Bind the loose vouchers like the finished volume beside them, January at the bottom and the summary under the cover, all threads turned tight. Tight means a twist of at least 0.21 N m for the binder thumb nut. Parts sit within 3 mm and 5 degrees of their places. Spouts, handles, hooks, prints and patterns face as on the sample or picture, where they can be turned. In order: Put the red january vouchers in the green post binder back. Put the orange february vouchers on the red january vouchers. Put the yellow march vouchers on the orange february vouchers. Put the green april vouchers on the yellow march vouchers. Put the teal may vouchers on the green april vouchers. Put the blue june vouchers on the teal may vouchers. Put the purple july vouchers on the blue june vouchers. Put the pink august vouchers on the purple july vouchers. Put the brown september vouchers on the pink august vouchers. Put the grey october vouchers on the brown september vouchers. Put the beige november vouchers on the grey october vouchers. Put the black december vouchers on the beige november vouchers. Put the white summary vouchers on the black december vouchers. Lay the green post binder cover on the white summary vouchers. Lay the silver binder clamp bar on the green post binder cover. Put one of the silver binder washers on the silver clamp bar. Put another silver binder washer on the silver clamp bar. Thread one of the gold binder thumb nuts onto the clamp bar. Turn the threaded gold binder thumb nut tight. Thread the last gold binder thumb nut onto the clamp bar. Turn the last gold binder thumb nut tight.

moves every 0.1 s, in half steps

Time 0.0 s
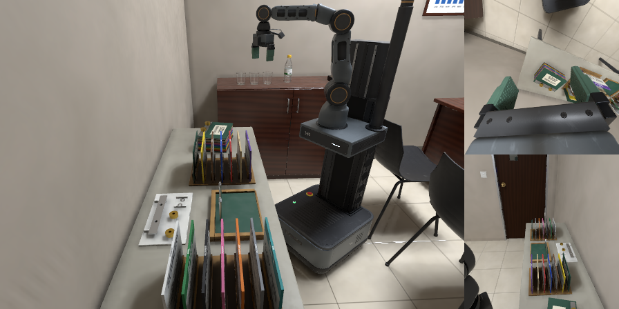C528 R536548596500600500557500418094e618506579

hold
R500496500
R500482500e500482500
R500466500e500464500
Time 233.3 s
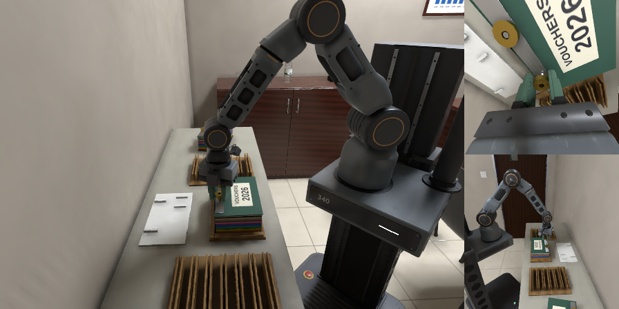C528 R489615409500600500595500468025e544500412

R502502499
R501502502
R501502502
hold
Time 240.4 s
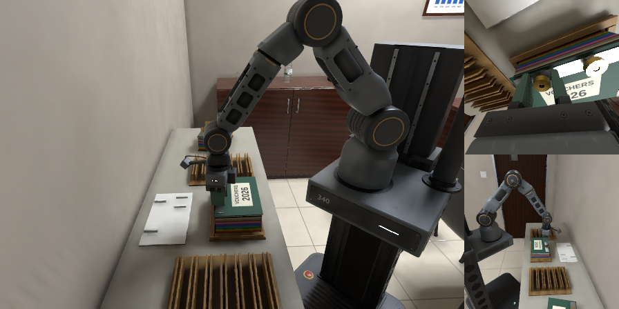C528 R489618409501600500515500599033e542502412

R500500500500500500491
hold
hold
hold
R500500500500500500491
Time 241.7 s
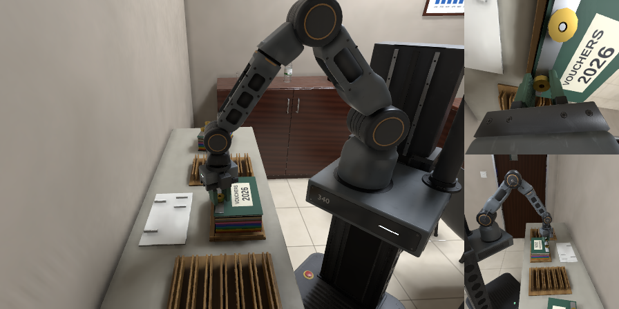C528 R489618409500600500593500536027e542502412

R500500500500616500500
R500500500500616500500
R500500500500616500500
R500500500500616500500
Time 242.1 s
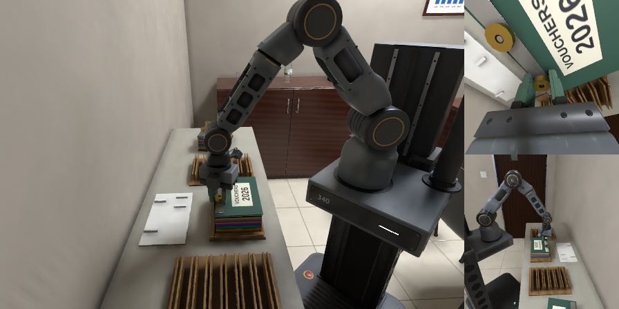C528 R489618409500600500589500454027e542502412

R500500500500614500500
R500500500500614500500
R500500500500616500500
R500500500500616500500
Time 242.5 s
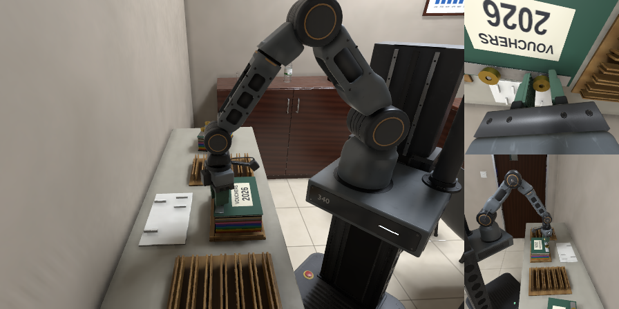C528 R489618409500600500527500404027e542502412

R500500500500616500500
R500500500500616500500
R500500500500616500500
R500500500500616500500
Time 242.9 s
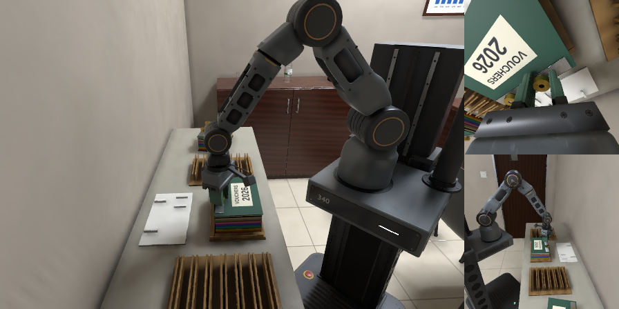C528 R489618409500600500446500416027e542502412

R500500500500616500500
R500498500500614500500
R500498500500616500500
R500498500500616500500
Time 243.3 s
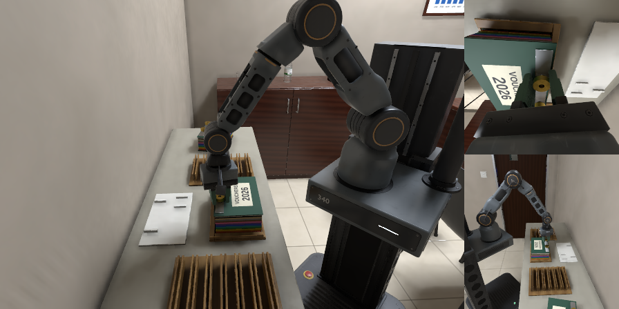C528 R489618409500600500401500483027e542502412

R500498500500614500500
R500498500500614500500
R500498500500616500500
R500498500500616500500
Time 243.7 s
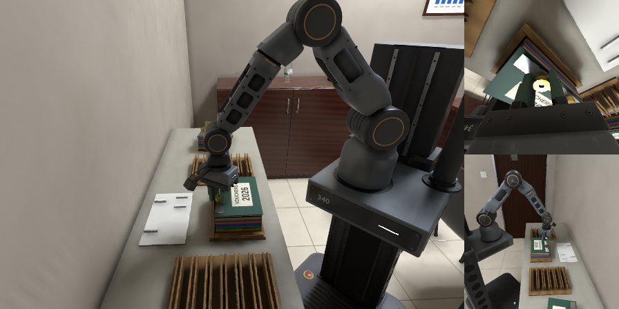C528 R489618409501600500421500562027e542502412

R500498500500616500500
R500498500500608500510
R500498500500570500506
hold
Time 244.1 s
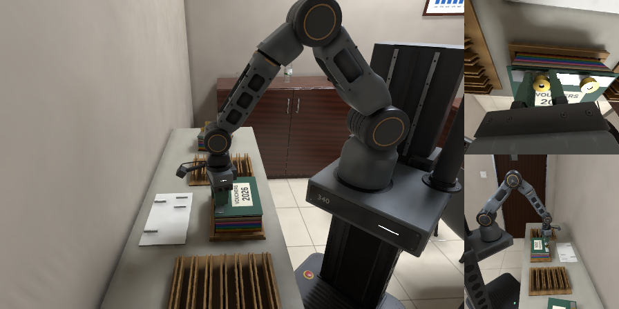C528 R489618409501600500472500596031e542502412

hold
hold
hold
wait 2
R500500500500454500500
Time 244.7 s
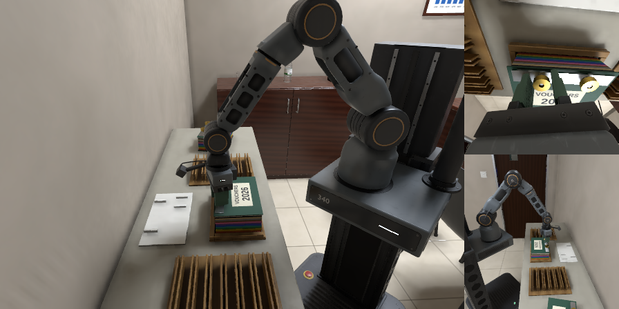C528 R489618409501600500472500596033e542502412

R500500500500408500500
R500500500500388500500
R500500500500386500500
R500500500500384500500
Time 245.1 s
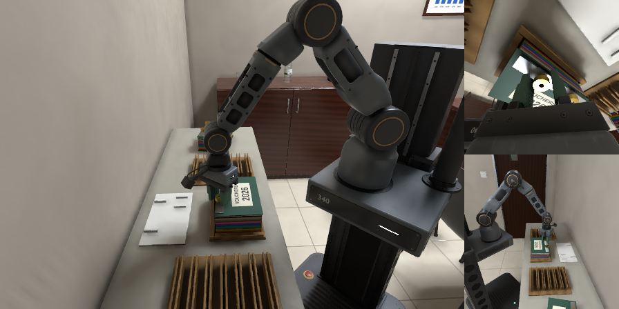C528 R489618409500600500415500553033e542502412

R500500500500384500500
R500500500500384500500
R500500500500384500500
R500500500500386500500
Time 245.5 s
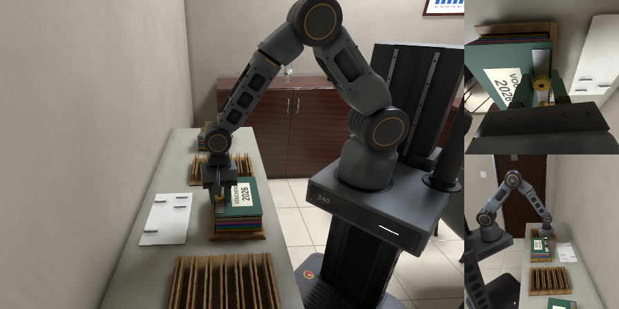C528 R489618409500600500404500472033e542502412

R500500500500386500500
R500500500500386500500
R500500500500384500500
R500500500500384500500
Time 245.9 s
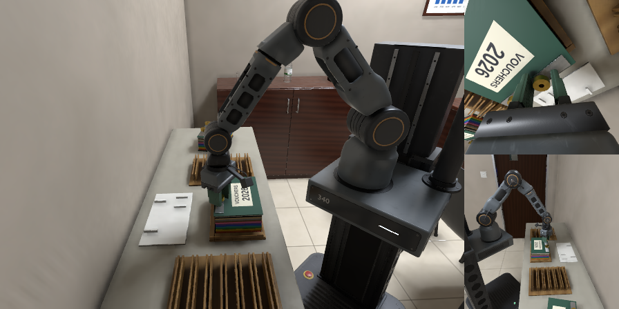C528 R489618409500600500456500410033e542502412

R500500500500384500500
R500500500500384500500
R500500500502386499500
R500500500502386499500
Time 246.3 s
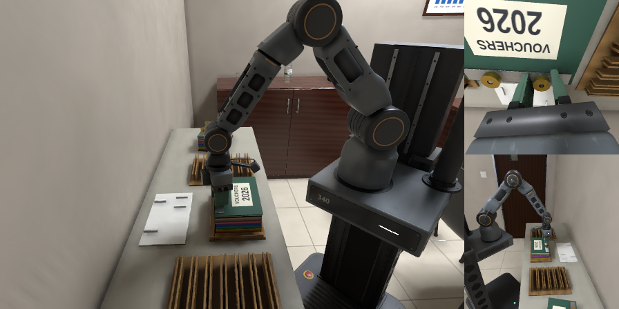C528 R489618409500600500537500407033e542502412

R500500500500384500500
R500500500500384500500
R500500500500384500500
R500500500500386500500
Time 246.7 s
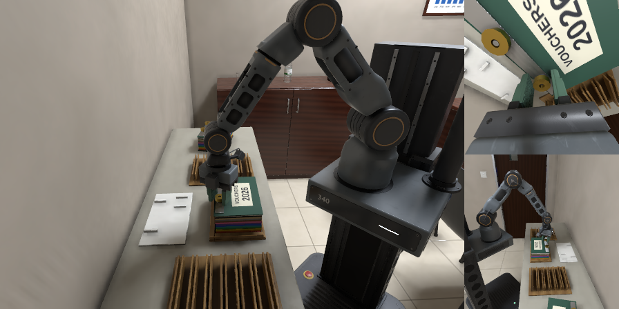C528 R489618409500600500594500465033e542502412

R500500500500386500500
R500500500500386500500
R500498500500386500500
R500500500500384500500
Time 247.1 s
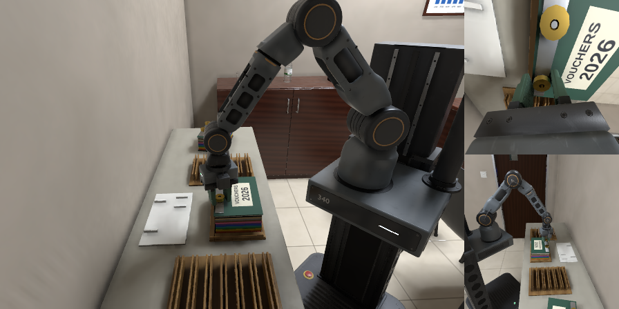C528 R489618409500600500589500545033e542502412

R500500500500384500500
R500500500500384500500
R500500500500394500500
R500500500500432500500
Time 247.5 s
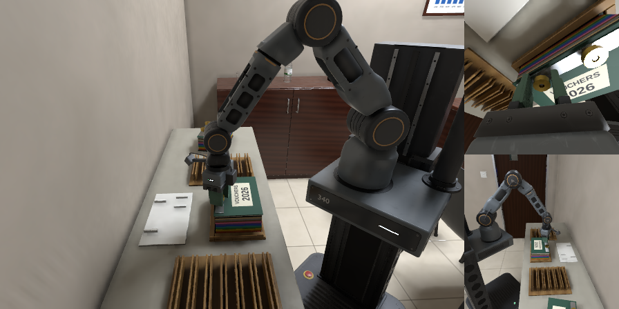C528 R489618409500600500529500596033e542502412

R500500500500472500500
hold
R500500500500500500491
hold
hold
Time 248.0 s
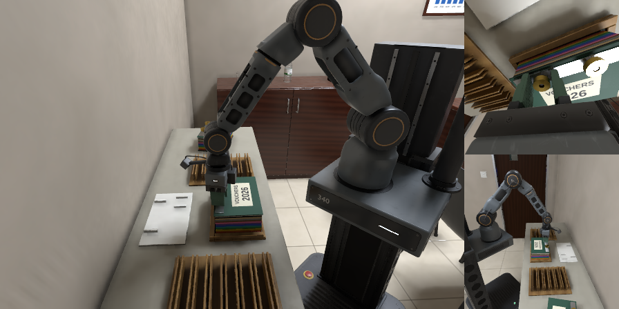C528 R489618409500600500516500599033e542502412

hold
hold
R500500500500500500491
hold
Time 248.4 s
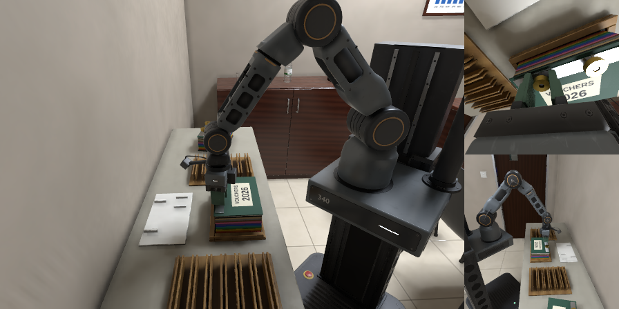C528 R489618409500600500516500599026e542502412

hold
R500500500500508500500
R500500500500548500500
R500500500500590500500
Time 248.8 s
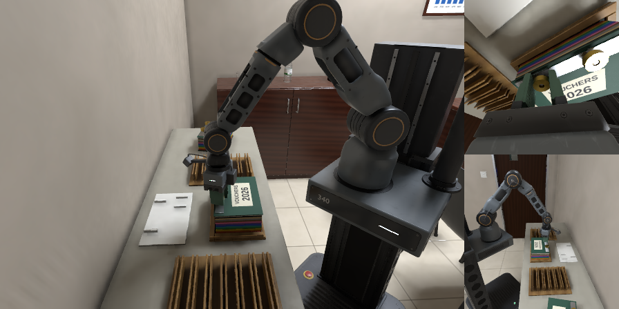C528 R489618409500600500538500592026e542502412

R500500500500610500500
R500500500500614500500
R500500500500614500500
R500500500500616500500
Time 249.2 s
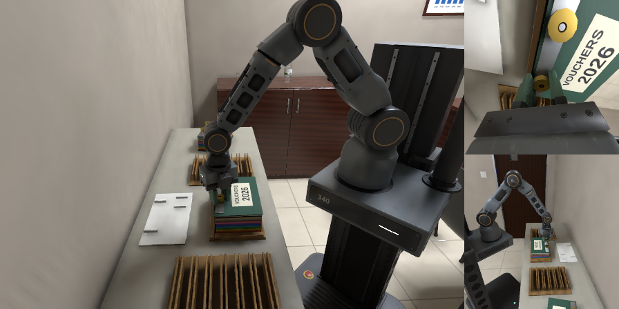C528 R489618409501600500594499535026e542502412

R500500500500616500500
R500498500500614500500
R499498498500614500500
R499498498500616500500
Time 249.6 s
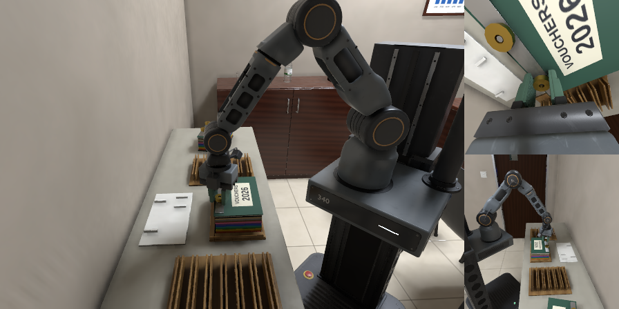C528 R489618409501600500589499454025e542502412

R500498500500616500500
R500498500500616500500
R500498500500616500500
R500498500500614500500
